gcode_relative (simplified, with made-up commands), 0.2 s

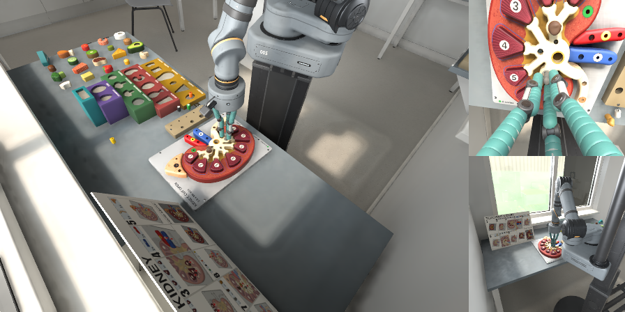R 368 -50 67, 0 1 -100, 51 -86 -1, 13. Base. Camera 850 178 653, -56 -22 -80, -43 90 4

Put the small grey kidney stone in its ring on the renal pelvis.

G91 G1 X0.0 Y0.0 Z-8.4 A0.0 B0.0 C0.0 S7.5
